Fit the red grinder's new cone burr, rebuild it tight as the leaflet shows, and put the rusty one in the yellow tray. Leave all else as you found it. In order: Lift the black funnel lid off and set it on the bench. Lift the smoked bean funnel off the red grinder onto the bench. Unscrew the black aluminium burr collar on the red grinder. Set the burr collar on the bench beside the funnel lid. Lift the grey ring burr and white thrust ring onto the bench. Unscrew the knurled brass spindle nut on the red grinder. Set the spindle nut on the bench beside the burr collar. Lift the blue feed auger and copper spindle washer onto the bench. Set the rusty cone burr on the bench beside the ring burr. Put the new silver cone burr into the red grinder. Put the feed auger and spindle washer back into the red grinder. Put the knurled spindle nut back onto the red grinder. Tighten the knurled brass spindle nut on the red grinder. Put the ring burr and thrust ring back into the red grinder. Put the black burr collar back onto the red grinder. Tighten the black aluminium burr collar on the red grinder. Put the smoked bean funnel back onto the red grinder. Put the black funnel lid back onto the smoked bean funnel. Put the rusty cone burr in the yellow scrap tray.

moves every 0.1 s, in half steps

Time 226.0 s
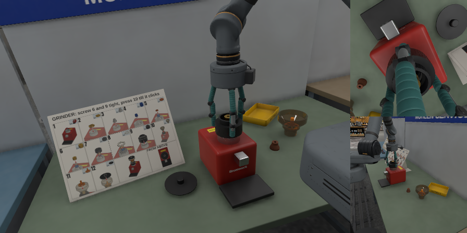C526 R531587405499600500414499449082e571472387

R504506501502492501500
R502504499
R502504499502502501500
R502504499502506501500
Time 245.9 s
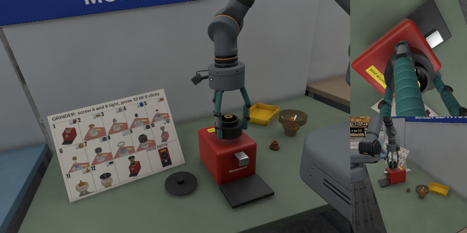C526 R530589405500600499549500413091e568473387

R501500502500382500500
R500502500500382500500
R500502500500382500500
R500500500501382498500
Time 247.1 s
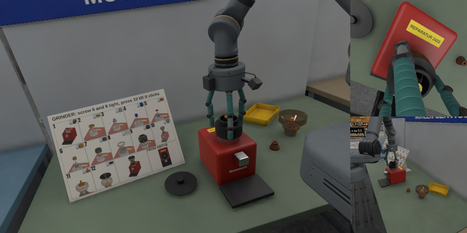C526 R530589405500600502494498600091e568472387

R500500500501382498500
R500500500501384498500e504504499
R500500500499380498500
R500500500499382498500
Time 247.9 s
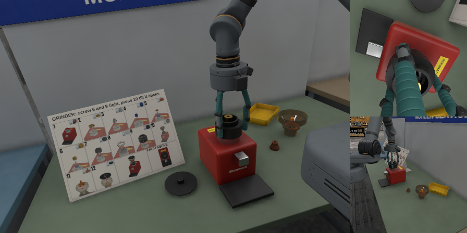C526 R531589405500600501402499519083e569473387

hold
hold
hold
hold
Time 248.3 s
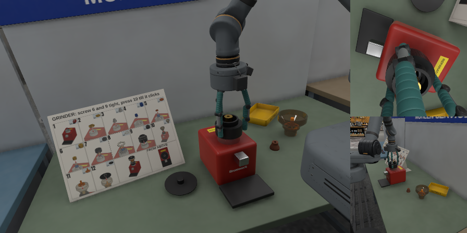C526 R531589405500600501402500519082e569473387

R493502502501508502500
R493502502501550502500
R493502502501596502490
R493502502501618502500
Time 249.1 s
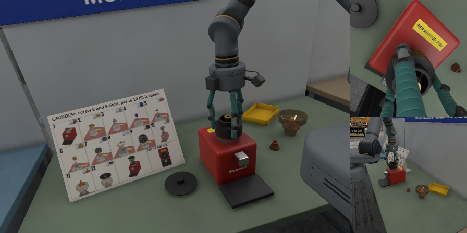C526 R531589405501600500499500600082e568473387

R493502502504620501500
R493502502504620501500
R493502502504620501500
R493502502504620501500
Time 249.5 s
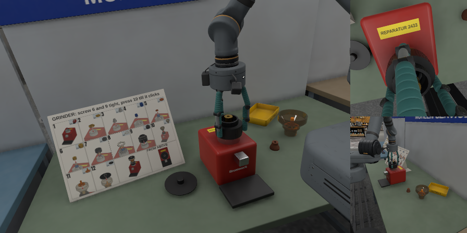C526 R531589405501600499578500563082e568473387

R493502502504620501500
R493502502504622501500
R493502502502620501500
R493502502502620501500
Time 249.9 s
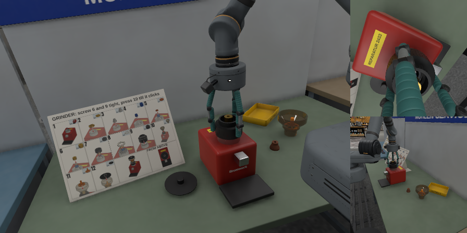C526 R531589405500600499598500478082e568473388

R493502502502620501500e502504499
R493502502502620501500
R493502502502620501500
R493502502502620501500
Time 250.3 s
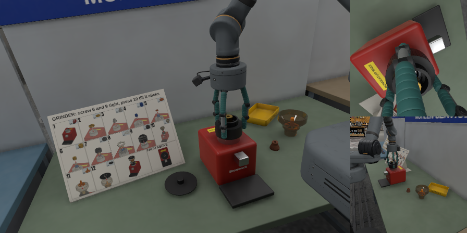C526 R531589405499600499554499416082e568473388

R493502502502620501500
R493502502500620500500
R493502502500610500500
R493502502500572500500
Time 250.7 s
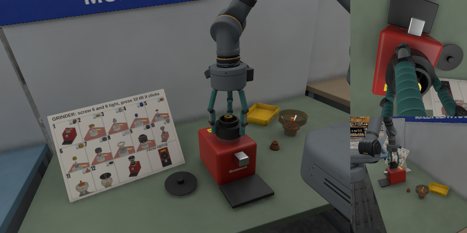C526 R531589405499600500464499407082e568472387

R493502502500526500500
hold
hold
R498500501500500500500
hold
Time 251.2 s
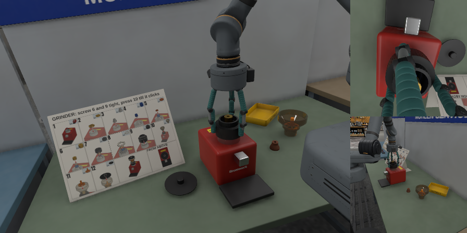C526 R531589405499600500460499408082e568472387

hold
hold
R500500500500500500500
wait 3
R500500500500500500510
hold
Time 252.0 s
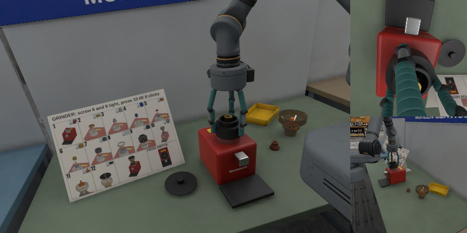C526 R531589405499600500461499408084e568472387

hold
hold
hold
R498500501500474500500
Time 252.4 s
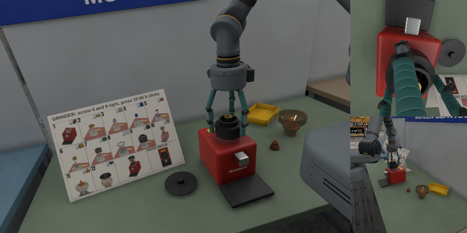C526 R531589405499600500463499407092e568472387

R496500501500428500500
R496502501501398498500
R496502499501390498500
R498500499500390500500
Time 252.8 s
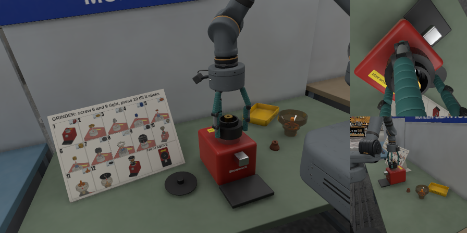C526 R530589405500600500526500403092e567473387

R500500500500390500500
R502500501500388500500
R500500500500388500500
R500500500500390500500
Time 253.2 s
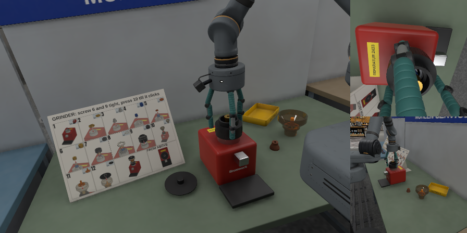C526 R530589405500600500589500455092e567473387

R500500500501390498500
R500500500501388498500
R500500500501390498500
R500500500498388499500
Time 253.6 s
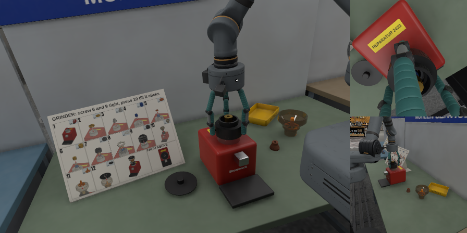C526 R530589405501600501589499546092e567473387

R500500500498388499500
R501500502501390498500
R500500500501390498500
R498500499500388500500
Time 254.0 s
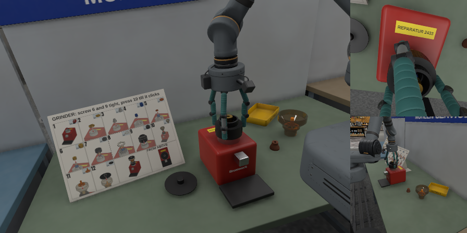C526 R530589405501600501536499593092e567472387

R500500500500388500500
R502500501501390498500
R500500500501390498500e504506499
R498500499501390498500
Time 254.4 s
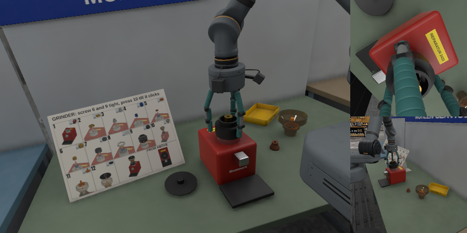C526 R530589405500600502444499583092e568473387

R500500500501390498500
R500500500498390499500
R500500500498390499487
R499500502500420500500
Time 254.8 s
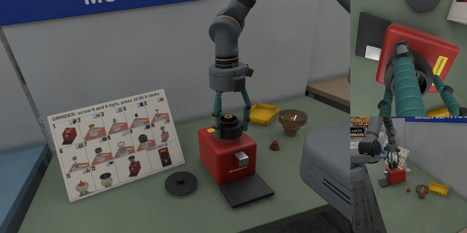C526 R530589405499600501401499517090e568473387

R500500500500462500500
hold
hold
R495502503502502501500
R495502503502502501495
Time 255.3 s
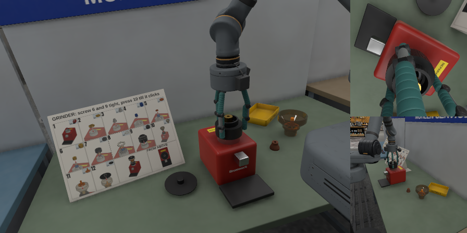C526 R531589405499600501400499508082e568473387

hold
hold
hold
hold
hold
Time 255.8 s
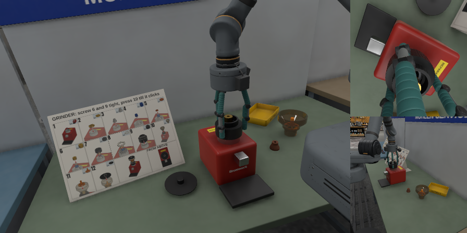C526 R531589405500600501400499508082e568473387

hold
R493502502501544502500
R493502502501588502500
R493502502501604502500
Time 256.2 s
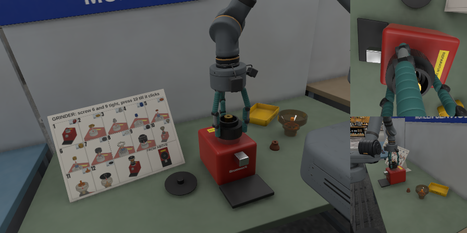C526 R531589405500600501408500539082e568473387

R495502503501604502500
R495502503501606502500
R495502503501606502500
R493502502502606501500
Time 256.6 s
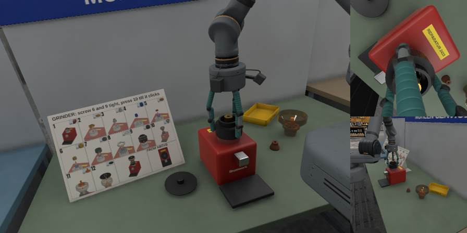C526 R531589405501600500472500596082e568473387

R493502502502604501500
R493502502502604501500e502504499
R493502502504606501500
R494502500504604501500
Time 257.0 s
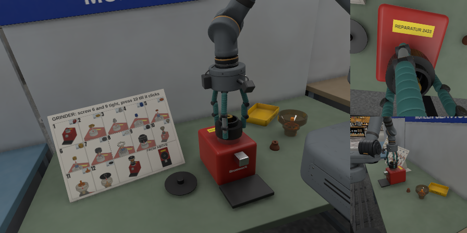C526 R531589405501600500548499588082e568473387

R493500502502606501500
R493500502501606502500
R493500502501606502500
R494500500501604502500
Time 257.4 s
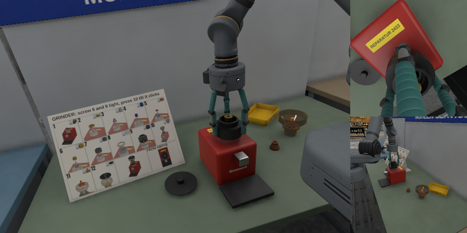C526 R531589405501600499596499529082e567473388

R494500500501604502500
R493500502502606501500
R493500502502606501500
R493500502504606501500
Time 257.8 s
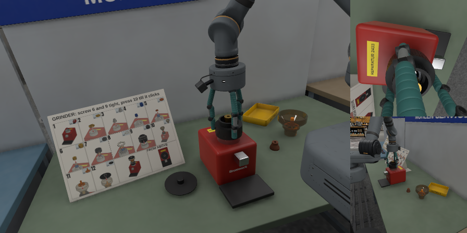C526 R531589405500600498588499453082e567473388

R493500502504606501500
R493500502502606501500
R493500502502600501500
R493500502502580501500e505502497
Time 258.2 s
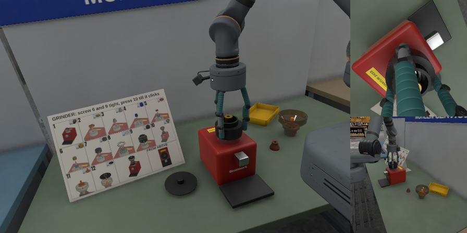C526 R531589405500600499532499405082e567472388

R493500502502558501500
R493500502502548501500
R493500502502546501500
R493500502502546501500
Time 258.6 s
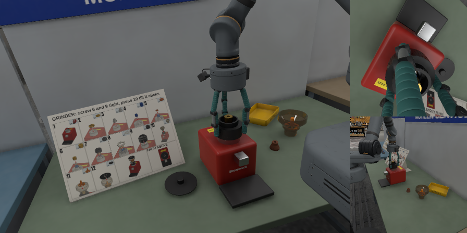C526 R531589405499600499497499400082e568473388

R493500502502542501500
R493500502502526501500
R493500502502510501500
hold
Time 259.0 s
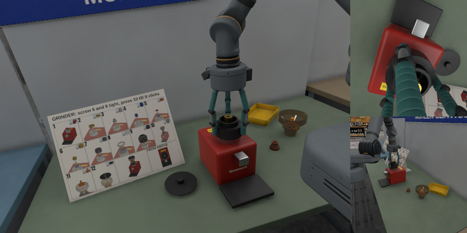C526 R531589405499600499481499402082e568473388

hold
R498500499500500500500
hold
hold
hold
R500500500
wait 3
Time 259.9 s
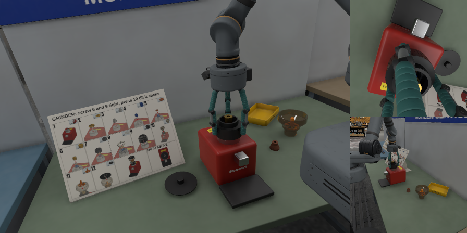C526 R531589405499600499482499402082e568472388

R500500500500500500510
R500500500500500500509
hold
hold
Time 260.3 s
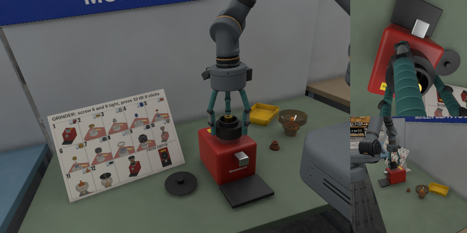C526 R531589405499600499482499402091e568472388

R500500500502490501500
R496500501502450501500
R494500500500408500500
R496500501501390498500
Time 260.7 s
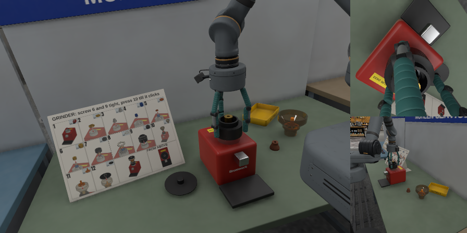C526 R530589405499600499528499404091e568473388

R499500502501388498500
R500500500500388500500
R500500500500388500500
R500500500500388500500
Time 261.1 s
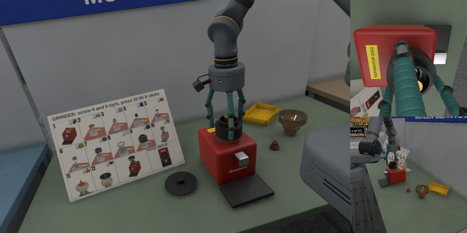C526 R530589405500600500591500458091e567473387

R500500500500400500488
R500500500500440500500
hold
hold
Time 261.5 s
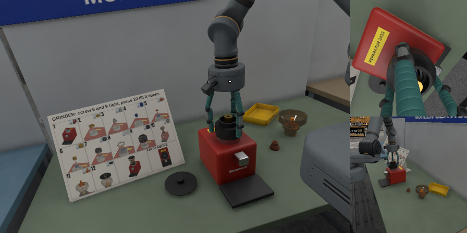C526 R530589405500600500600500494086e567473387

hold
hold
R499502502500500500504
hold
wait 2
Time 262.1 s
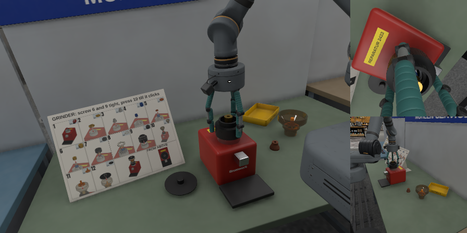C526 R531589405501600499600499494084e567473388

hold
hold
hold
hold
hold
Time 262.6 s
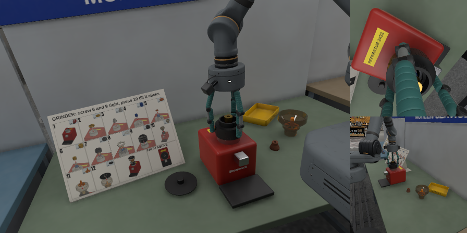C526 R531589405501600499600499494084e567473388

hold
hold
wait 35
R496500501502514501500
R496500501502526501500
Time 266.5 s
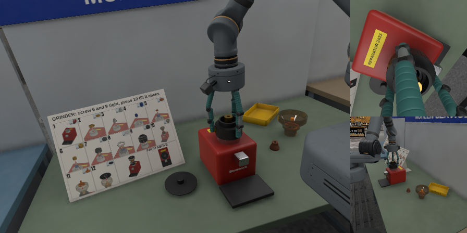C526 R531589405501600499599499487084e567473388

R496500501502530501500
R496500501502532501500
R496500501504532501500
R496500501504530501500
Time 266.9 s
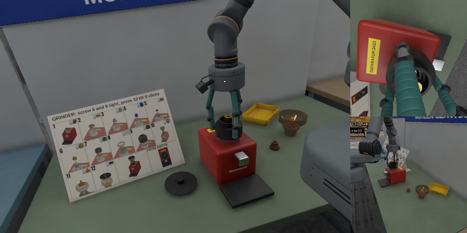C526 R531589405501600498594499465084e567473388

R496500501504518501500
hold
R496500501502502501500
hold
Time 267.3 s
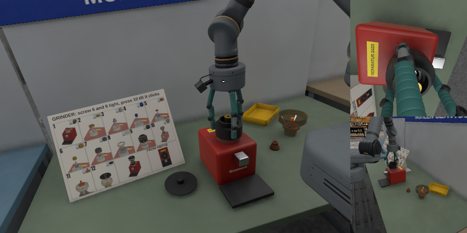C526 R531589405501600499592499460083e567473388

hold
R493500502502512501500
R493500502502526501500
R493500502502532501504
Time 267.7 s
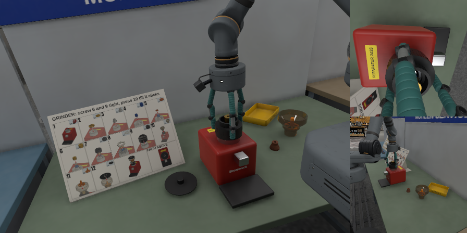C526 R531589405501600498586499449083e567473388

R493500502502532501500
R493500502502532501500
R493500502502530501500
R493500502502520501500
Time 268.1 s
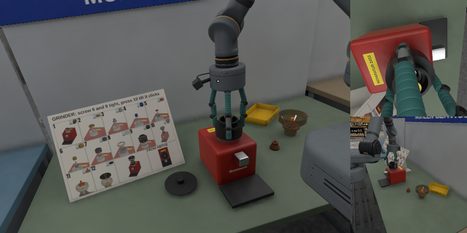C526 R531589405500600498574499433083e567473388

hold
hold
R493500502502508501500
R493500502502514501500
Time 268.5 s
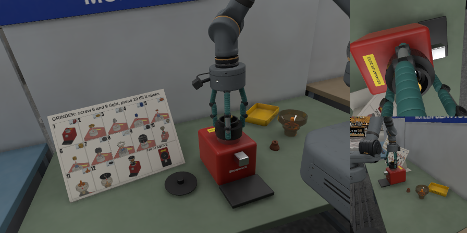C526 R531589405500600498571499430083e567472388

R493500502502516501500
R493500502502516501500
R493500502502516501500
R493500502502516501500
